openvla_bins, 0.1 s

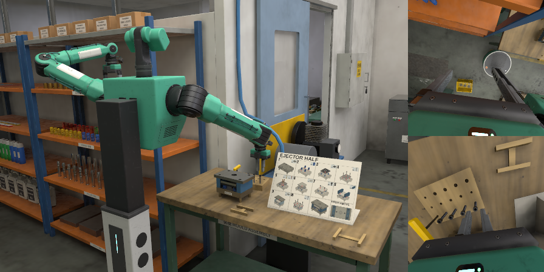R 335 198 2068, 4 98 22, 78 11 -62, 21. L -531 -295 2043, 4 98 21, 82 9 -57, 110. Base. Camera 773, -4 -98 -22

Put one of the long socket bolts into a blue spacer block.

128 128 128 128 128 128 50 128 128 128 128 128 128 255 128 128 128
